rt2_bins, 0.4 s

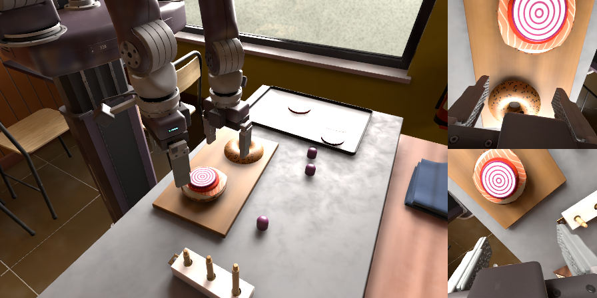R 407 -177 156, 0 -1 -100, 93 -36 0, 94. L 407 2 83, 0 -1 -100, -100 -1 0, 90. Base. Camera 738 -431 518, -48 61 -64, 80 60 -3

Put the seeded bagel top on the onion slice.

0 128 202 106 128 129 158 0 128 187 128 128 128 128 10 128 128 128
